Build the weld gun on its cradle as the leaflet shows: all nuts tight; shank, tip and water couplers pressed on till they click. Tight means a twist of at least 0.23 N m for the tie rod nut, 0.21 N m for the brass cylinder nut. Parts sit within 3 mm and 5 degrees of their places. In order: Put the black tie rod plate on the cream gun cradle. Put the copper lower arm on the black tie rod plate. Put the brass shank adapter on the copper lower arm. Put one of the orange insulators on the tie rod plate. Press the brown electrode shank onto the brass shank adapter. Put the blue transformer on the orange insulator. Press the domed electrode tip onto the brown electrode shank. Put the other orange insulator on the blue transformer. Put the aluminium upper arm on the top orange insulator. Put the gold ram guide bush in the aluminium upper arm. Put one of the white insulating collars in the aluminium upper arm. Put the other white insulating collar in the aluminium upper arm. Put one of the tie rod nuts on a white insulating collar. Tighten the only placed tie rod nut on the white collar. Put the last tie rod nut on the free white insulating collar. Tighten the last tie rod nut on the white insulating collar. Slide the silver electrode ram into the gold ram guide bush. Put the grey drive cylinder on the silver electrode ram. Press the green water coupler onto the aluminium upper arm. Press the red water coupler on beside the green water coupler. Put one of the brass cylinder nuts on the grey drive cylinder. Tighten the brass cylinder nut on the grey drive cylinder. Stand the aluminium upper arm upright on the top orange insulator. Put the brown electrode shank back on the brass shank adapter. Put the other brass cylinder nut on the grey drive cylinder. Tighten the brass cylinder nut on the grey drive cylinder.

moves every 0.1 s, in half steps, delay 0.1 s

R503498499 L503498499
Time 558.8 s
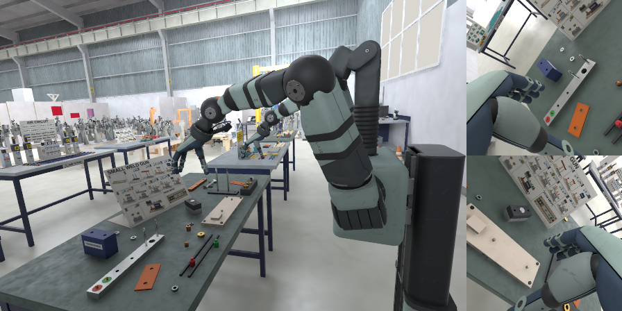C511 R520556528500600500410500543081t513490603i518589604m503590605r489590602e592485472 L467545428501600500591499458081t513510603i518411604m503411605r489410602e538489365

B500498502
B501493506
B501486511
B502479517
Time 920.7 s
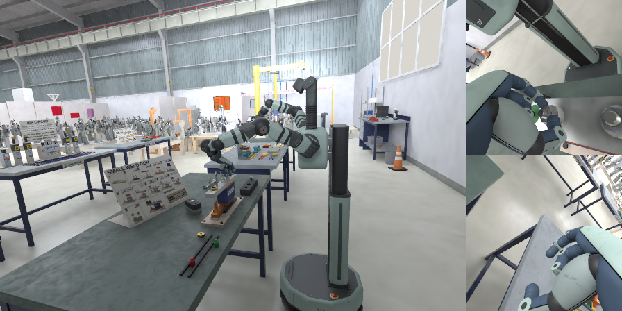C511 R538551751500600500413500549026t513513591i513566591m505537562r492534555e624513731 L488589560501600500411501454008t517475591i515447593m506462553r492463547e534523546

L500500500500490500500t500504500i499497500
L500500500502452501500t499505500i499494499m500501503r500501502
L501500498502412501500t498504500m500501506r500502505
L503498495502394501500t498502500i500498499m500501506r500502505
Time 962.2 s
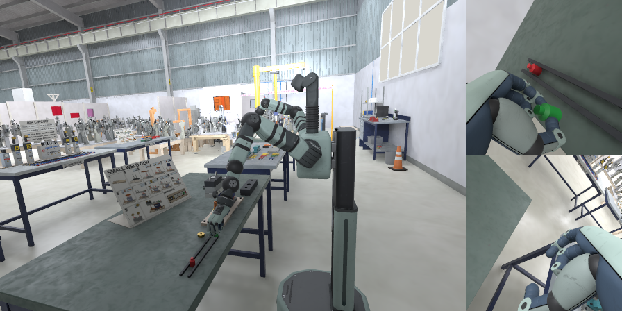C511 R525551703500600500413500549026t513513591i513566591m505537562r492534555e611513683 L478616462500600500557500582007t515475590i515449591m505463554r491465548e521515518

L506406532500516500500
L508408549500524500500
L511416566501532498500e562446546
L511424575500536500500
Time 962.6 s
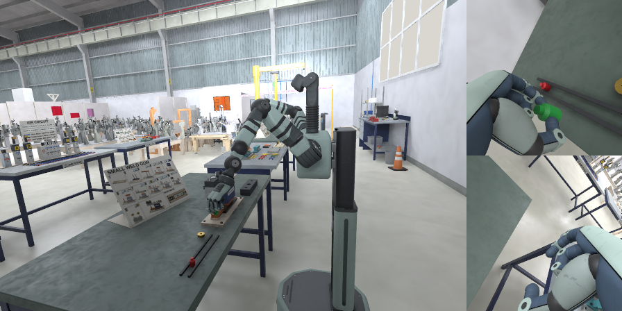C511 R525551703500600500413500549026t513513591i513566591m505537562r492534555e611513683 L479597471500600500568500573007t515475590i515449591m505463553r491464548e532502524

L511430582500540500500
L511432582500540500500
L511432582501540498500
L511434582501542498500
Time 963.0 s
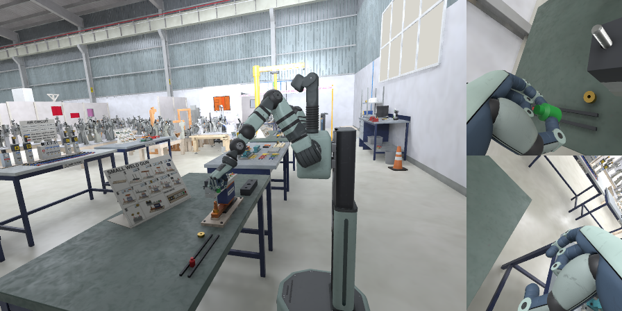C511 R525551703500600500413500549026t513513591i513566591m505537562r492534555e611513683 L481581489500600499587500550007t515475590i515449591m505463553r491464548e548492534

L511438584500544500500
L511450591502546501500
L513464597502548501500
L513478601500550500500
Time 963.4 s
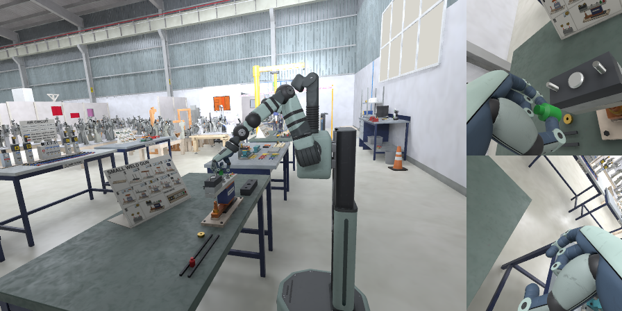C511 R526551703500600500413500549026t513513591i513566591m505537562r492534555e611513683 L484569509500600500598500518007t515475590i515449591m505463553r491464548e562487539

L511490605501550498500
L512504603501550498500
L512516603502552501500e496504516
L512522603502552501500
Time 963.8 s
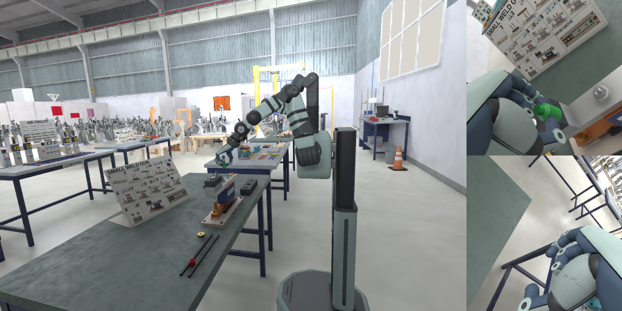C511 R525551703500600500413500549026t513513591i513566591m505537562r492534555e611513683 L486568533501600499598499479007t515475590i515449591m505463553r491464548e569486542

L512524603500550500500
L511524600500550500500e480506499
L511526596502548501500e474504489
L511534584503542499500e464506486
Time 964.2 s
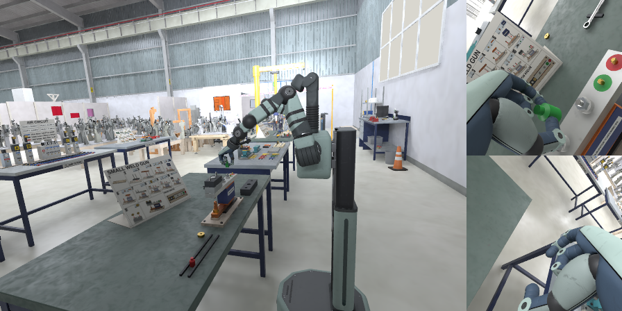C511 R525551703500600499413500549026t513513591i513566591m505537562r492534555e611513683 L489574556500600499583499444007t515475590i515449591m505463553r491464548e566488545

L509542570501536498500e456510489
L507544548502524501500e458514499
L504538527502514501500
L504522509
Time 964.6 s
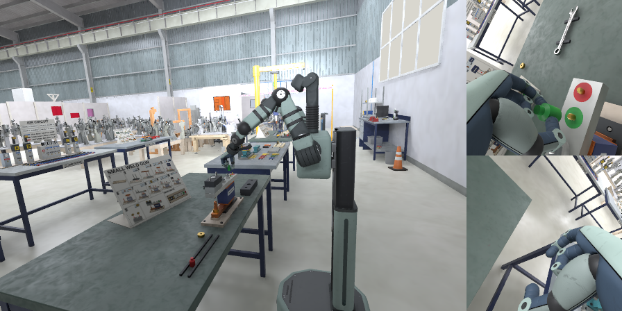C511 R525551703500600500413500549026t513513591i513566591m505537562r492534555e611513683 L490583570501600500568500427007t515475590i515449591m505463553r491464548e558489543

L503506499
L502500496
hold
hold
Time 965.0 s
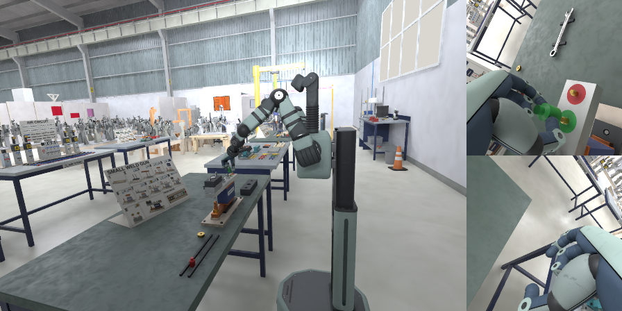C511 R526551703500600500413500549026t513513591i513566591m505537562r492534555e611513683 L490585571501600500567500426007t515475590i515449591m505463553r491464548e556491544

hold
L500500496
hold
hold
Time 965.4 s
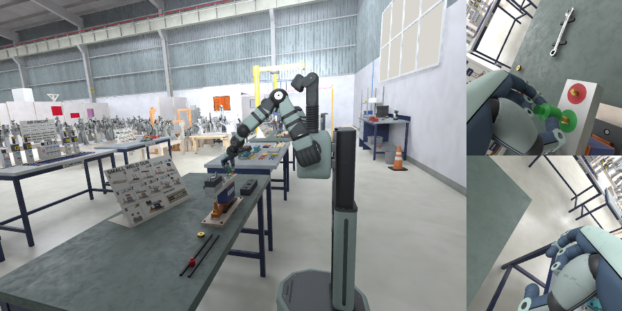C511 R525551703500600500413500549026t513513591i513566591m505537562r492534555e611513683 L490585571501600500567500426007t515475590i515449591m505463553r491464548e556491544

hold
L505508496
L508516493499500502500
L505516494
L502512496e487502491
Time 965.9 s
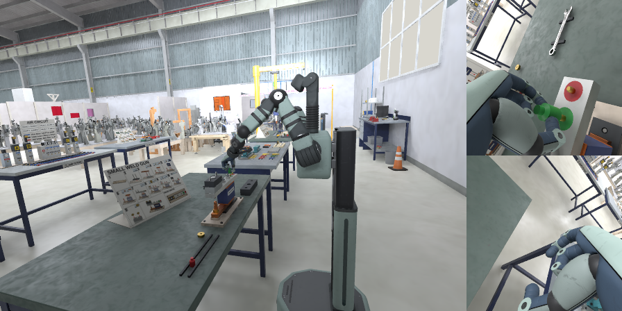C511 R525551703500600500413500549026t513513591i513566591m505537562r492534555e611513683 L491587570500600500567500426007t515475590i515449591m505463553r491464548e555491544

L501510498e484500483
L502510496e487502486
L502506496
hold
